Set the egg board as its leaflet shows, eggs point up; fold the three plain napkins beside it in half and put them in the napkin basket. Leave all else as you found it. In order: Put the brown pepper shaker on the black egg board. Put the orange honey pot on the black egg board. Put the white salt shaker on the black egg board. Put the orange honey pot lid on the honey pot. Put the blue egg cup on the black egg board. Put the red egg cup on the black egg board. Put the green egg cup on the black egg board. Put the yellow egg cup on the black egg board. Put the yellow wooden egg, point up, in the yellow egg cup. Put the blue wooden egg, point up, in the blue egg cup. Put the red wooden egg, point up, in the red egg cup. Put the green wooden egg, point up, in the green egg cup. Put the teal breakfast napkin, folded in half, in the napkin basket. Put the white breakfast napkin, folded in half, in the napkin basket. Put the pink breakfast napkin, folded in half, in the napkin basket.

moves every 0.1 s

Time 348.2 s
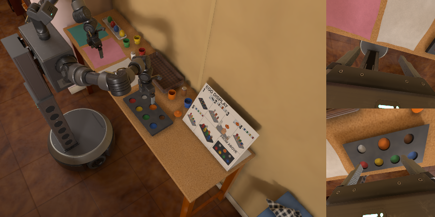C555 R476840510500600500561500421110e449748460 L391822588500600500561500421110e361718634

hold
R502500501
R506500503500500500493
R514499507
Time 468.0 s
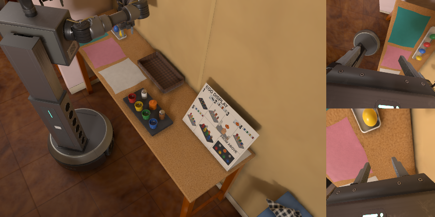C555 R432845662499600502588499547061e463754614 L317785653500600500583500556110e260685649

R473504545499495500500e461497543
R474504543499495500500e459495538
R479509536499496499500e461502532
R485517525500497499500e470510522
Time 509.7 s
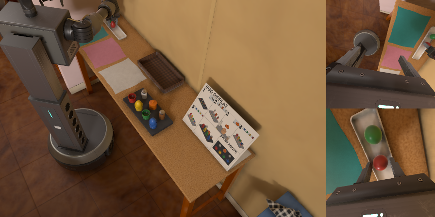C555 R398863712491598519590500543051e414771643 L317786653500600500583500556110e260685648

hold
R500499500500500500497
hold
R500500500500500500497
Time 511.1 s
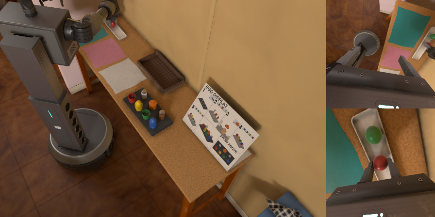C555 R398861712491598519590500543038e415770643 L317786653500600500583500556110e260685648

R502476498
R503470496e517478498
R506468491e523474495
R512474480
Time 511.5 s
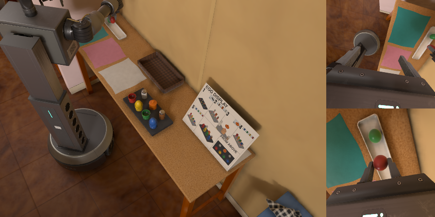C555 R399849710491598519590499543038e423761642 L316785653500600500583500557110e261685649

R519483469
R524491462
R527495458
R528498455
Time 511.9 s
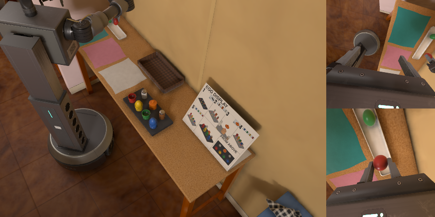C555 R409844695492598519590499543038e443757632 L317786653500600500583500556110e261685649

R528498455
R527498455
R526498457
R527498456e532495463
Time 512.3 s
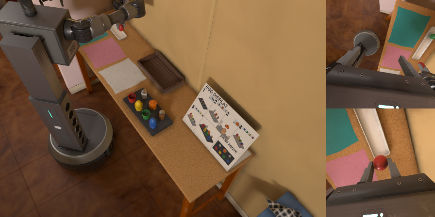C555 R421843676492598519590499543038e461757616 L317786653500600500583500556110e261685649

R527498456
R527498457
R527498456
R527498456
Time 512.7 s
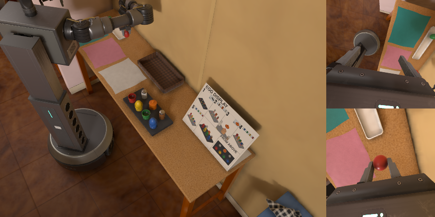C555 R431843660491598519590499543038e473756598 L317786653500600500583500556110e261685649

R527498456
R527498457
R527498456
R524498455500501500500
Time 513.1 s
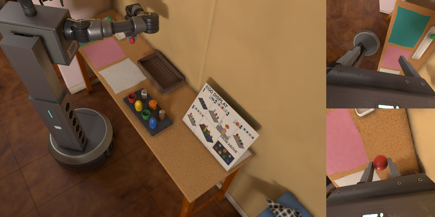C555 R445842638491598519590500543038e482755577 L317786653500600500583500556110e261685649

R522499453500503500500
R518499452499505500500
R515499452499506500500
R513499451500507500500
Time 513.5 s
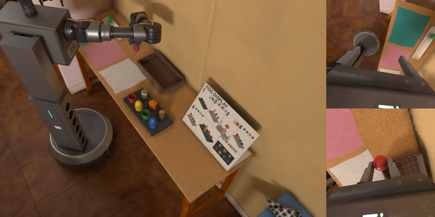C555 R452841620492598519592500538038e484753554 L317785653500600500583500556110e261685649

R511499453500507500500
R507499471
R502500489
R500500500
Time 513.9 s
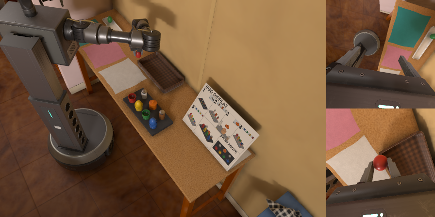C555 R456841604494598520595500531038e483752539 L317785652500600500583500557110e261685649

R500500502499501500500
hold
hold
hold
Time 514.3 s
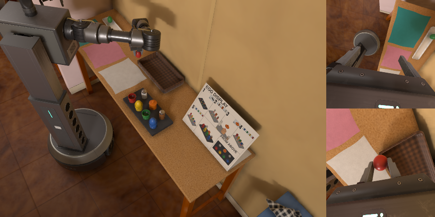C555 R456841605494598519595500531038e483752539 L317786653500600500583500557110e261685649

hold
R505500480500503500500e494499474
R510500459500506500500e488498450
R512499448500507500500
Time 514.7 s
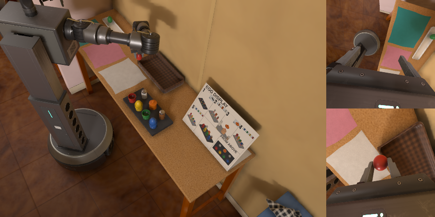C555 R459841597495598520596500526038e481751529 L317786653500600500583500556110e261685649

R512498447500507500500
R511499448500508500500
R509500450500507500500e471495445
R503500450500505500500
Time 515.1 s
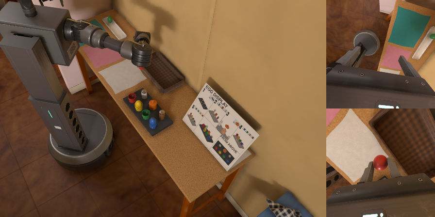C555 R463841574497598520599500516038e471748505 L317785653500600500583500556110e261685649

R496500451500503500500
R490500450e462493455
R485500450e458494457
R483500450e453494458
